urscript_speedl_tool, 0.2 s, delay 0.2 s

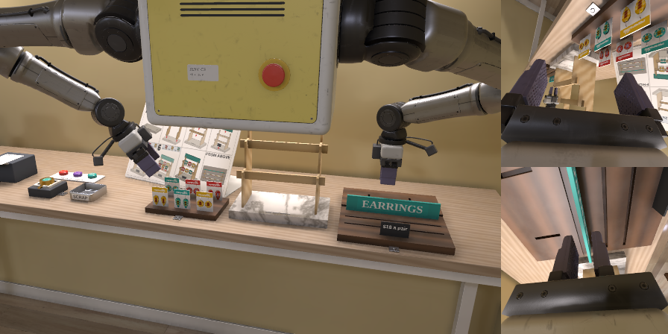R 380 400 1073, 0 100 0, -25 0 -97, 22. L -263 353 1057, 56 82 14, -23 0 97, 94. Base. Camera 508, 0 32 95, 100 0 0

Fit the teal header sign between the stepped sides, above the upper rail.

speedl(in_tool([0.016, -0.002, 0.033, 0.00, 0.00, 0.00]), a=5) # right
rq_move(196) # right
speedl(in_tool([0.000, 0.000, 0.000, 0.00, 0.00, 0.00]), a=5) # left
rq_move(0) # left
set_base([0.000, 0.000, 0.00])
